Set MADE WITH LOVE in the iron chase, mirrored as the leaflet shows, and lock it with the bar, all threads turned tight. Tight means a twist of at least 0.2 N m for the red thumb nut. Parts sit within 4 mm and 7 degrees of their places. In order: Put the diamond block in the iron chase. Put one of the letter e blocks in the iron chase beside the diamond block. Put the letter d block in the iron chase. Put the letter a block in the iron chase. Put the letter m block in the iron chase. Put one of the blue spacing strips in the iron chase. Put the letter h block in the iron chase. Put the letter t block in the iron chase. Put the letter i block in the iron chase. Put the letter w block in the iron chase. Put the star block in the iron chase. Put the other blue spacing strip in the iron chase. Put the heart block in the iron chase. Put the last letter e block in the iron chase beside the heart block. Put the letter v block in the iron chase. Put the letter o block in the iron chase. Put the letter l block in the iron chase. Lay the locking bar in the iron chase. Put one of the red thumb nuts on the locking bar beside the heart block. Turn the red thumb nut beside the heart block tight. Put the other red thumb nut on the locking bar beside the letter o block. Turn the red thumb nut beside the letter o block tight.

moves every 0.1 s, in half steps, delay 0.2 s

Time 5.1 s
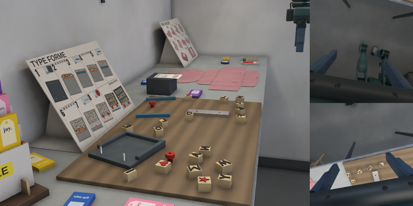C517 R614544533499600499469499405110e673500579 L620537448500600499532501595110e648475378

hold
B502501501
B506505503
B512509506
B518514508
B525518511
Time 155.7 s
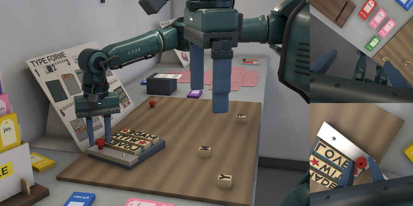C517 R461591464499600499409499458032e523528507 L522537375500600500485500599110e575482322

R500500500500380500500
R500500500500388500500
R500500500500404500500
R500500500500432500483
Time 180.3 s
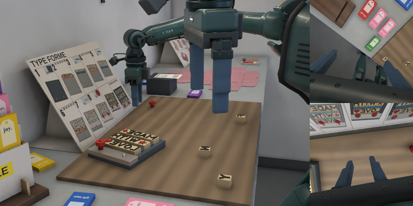C517 R483587537499600499515502599038e552521560 L522537375500600500485500599110e575482323

R534500611500458500500
R534502607503460499500
R527512587503468499500
R519522560500478500500
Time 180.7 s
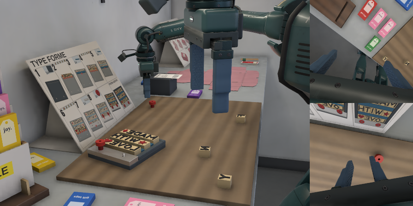C517 R490587561499600499485501599038e564522567 L522537375500600500485500599110e575482323

R509518530500488500500
hold
hold
hold
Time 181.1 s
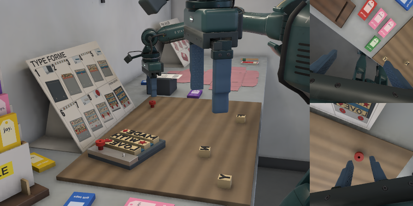C517 R493590572499600499471501596038e568523569 L522537375500600500485500599110e575482323

hold
R499518493500506500500
R498536488500512500500
R499540491500510500500
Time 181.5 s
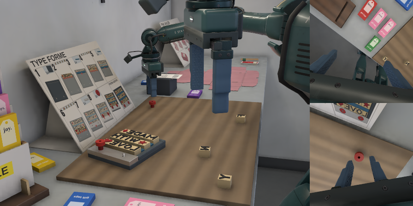C517 R493591572499600499472500596038e568523569 L522537375500600500485500599110e575482323

R501530498
R502518501
R500510500500500500477
hold
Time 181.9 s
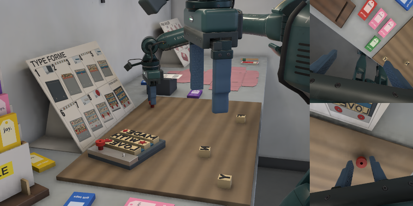C517 R493598570499600499478500597038e567525568 L522537375500600500485500599110e575482323

hold
hold
hold
hold
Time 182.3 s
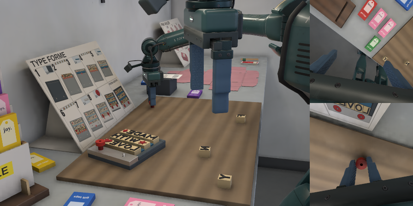C517 R493599570499600499478500597025e566526568 L522537375500600500485500599110e575482323

R500496500
R500474500
R500452496500496500500
R495442474500478500500
R491446449500454500500e499478497
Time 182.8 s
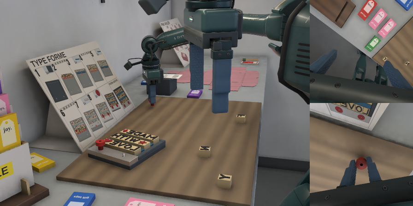C517 R493595570499600499477500597025e567525568 L522537375500600500485500599110e575482323

R487464417498426499500e486480492
R485482390498406499500
R484496377498396499500
R482500376498394499500
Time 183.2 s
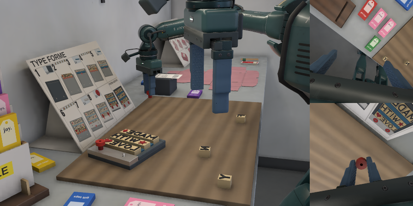C517 R491586556499600499440500580025e566521568 L522537375500600500485500599110e575482323

R481500378497392501500
R483500378497392501500
R483500378497394501500e440492456
R484500377500394500500
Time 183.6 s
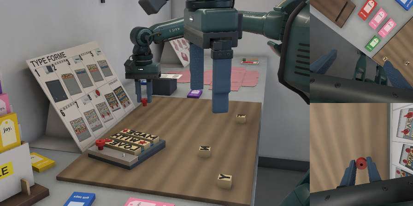C517 R488585530500600498401500513025e557521563 L522537375500600500485500599110e575482323

R483500378499394502500
R483502378498394499500
R480500379497394501500
R483500378499394502500
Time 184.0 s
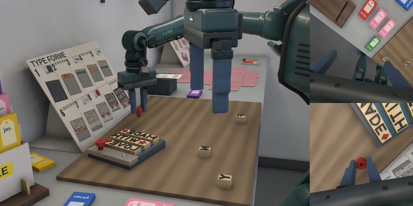C517 R484585504500600499421499438025e544520552 L522537375500600500485500599110e575482323

R483500378499394502500
R483500378499394502500
R483500378499394502500e455500404
R483502383501398503500
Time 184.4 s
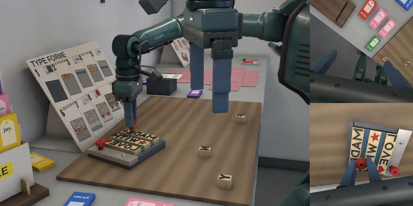C517 R481585477500600499489499401025e532521536 L522537375500600500485500599110e575482323

R486506408501418503500
R492512436499442502500
R495510470499470502500
hold
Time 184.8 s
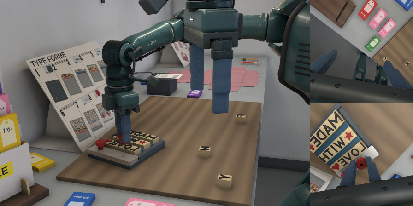C517 R478586455499600500553500415025e524522515 L522537375500600500485500599110e575482323

R500500500
hold
R500502500
R502508501498500499500
R504514502
